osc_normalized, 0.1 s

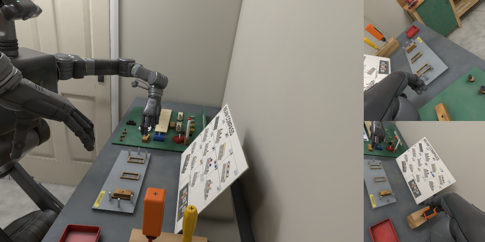R 520 -342 328, 0 0 -100, 63 78 0, 96, tips 15 -12 123, 21 106 124, 4 106 125, -13 107 122, -28 104 102. L 450 239 80, 0 -1 -100, -20 98 -1, 67, tips 15 -6 125, 23 -87 125, 6 -88 125, -10 -40 66, -21 -39 60. Base. Camera 846 -651 593, -23 87 -43, 94 31 11

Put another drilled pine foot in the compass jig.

[0.000, 0.000, 0.000, 0.000, 0.000, 0.000, -1.00, 0.000, 0.000, 0.000, 0.000, 0.000, 0.000, 0.000, 0.000, 0.000, 0.000, 0.000, 0.000, 0.000, 0.000, 0.000, -0.010, 0.028, -0.020, 0.000, 0.000, 0.000, -0.39, 0.000, 0.000, 0.000, 0.000, 0.000, 0.000, 0.000, 0.000, 0.000, 0.000, 0.000, 0.000, 0.000, 0.000, 0.000, 0.000, 0.000, 0.000]
